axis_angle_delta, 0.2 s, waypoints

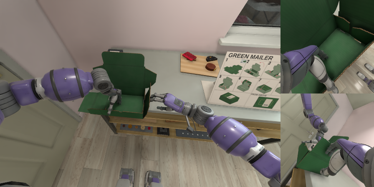R 401 -49 886, 28 70 -66, 25 61 75, 55, tips 15 12 124, 24 82 125, 6 82 126, -10 40 66. L 388 175 840, -46 10 -88, -86 20 47, 96, tips 15 19 120, 22 -95 127, 6 -97 125, -10 -40 66. Base. Head 5 55. Camera 115 6 1383, 57 5 -82, 9 -100 0

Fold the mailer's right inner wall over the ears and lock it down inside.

right position: 0.8 1.5 -0.1; rotation: 0.18 -0.02 0.98 5.9; gripper: 5.5; thumb: -0.1 0.0 0.0; index: 0.1 0.1 0.0; middle: 0.0 0.0 0.0; ring: 0.0 0.0 0.0
left position: -0.8 0.3 -1.4; rotation: 0.32 0.95 -0.01 3.1; thumb: 0.0 -0.5 0.2; index: 0.1 -0.4 0.0; middle: 0.1 -0.6 0.0; ring: 0.0 0.0 0.0
base: 0.0 0.0 0.0
head: -0.2 0.0
